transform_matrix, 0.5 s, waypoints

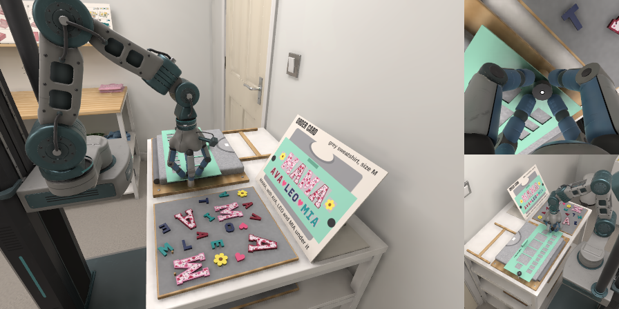R 372 -102 68, 0 0 -100, -100 3 0, 32, tips 0 -26 158, 25 0 158, 0 25 158, -25 0 158. Base. Camera 307 -775 507, 26 83 -49, 96 -28 2
matrix: -0.032 -0.999 0.003 0.372 -0.999 0.032 -0.001 -0.102 0.001 -0.003 -1.000 0.068; gripper: 0.032; thumb: 0.000 -0.026 0.158; index: 0.025 0.000 0.158; middle: 0.000 0.025 0.158; ring: -0.025 0.000 0.158
base: 0.000 0.000 0.000

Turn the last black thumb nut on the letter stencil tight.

matrix: -0.040 -0.999 0.003 0.373 -0.999 0.040 0.000 -0.102 0.000 -0.003 -1.000 0.068; gripper: 0.008; thumb: 0.000 -0.018 0.158; index: 0.018 0.000 0.158; middle: 0.000 0.018 0.158; ring: -0.018 0.000 0.158
